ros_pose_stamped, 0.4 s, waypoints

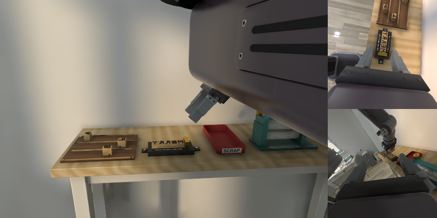R 289 -181 1045, 45 89 -7, 83 -45 -33, 94. L 446 105 924, 6 65 -76, 100 -9 0, 52. Base. Camera -119 276 1119, 95 -14 -29, -15 -99 -1
right_pose: {position: {x: 0.2886, y: -0.1811, z: 1.0451}, orientation: {x: -0.678, y: -0.273, z: -0.513, w: 0.450}}
right_gripper: {position: 0.0940}
left_pose: {position: {x: 0.4465, y: 0.1047, z: 0.9242}, orientation: {x: -0.694, y: -0.632, z: -0.254, w: 0.235}}
left_gripper: {position: 0.0523}
base: {forward: 0.0000, left: 0.0000, turn_left: 0.000}

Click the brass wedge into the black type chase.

right_pose: {position: {x: 0.2886, y: -0.1811, z: 1.0450}, orientation: {x: -0.679, y: -0.273, z: -0.513, w: 0.449}}
left_pose: {position: {x: 0.4355, y: 0.0889, z: 0.9586}, orientation: {x: -0.697, y: -0.630, z: -0.251, w: 0.235}}
base: {forward: 0.0001, left: 0.0000, turn_left: 0.000}
